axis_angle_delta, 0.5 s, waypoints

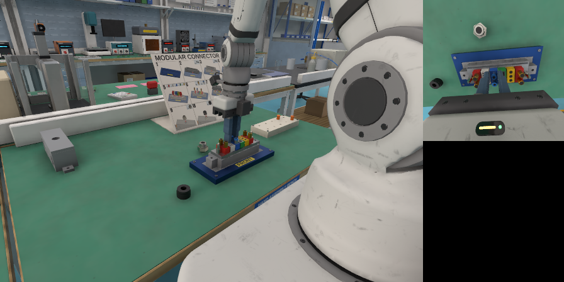R 440 -174 78, 0 0 -100, 1 -100 0, 18. Base. Camera 26 275 346, 67 -61 -42, -66 -75 4

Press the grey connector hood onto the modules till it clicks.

position: 0.7 0.8 3.0; rotation: -0.25 -0.53 -0.81 0.2; gripper: 5.8
base: 0.0 0.0 0.0
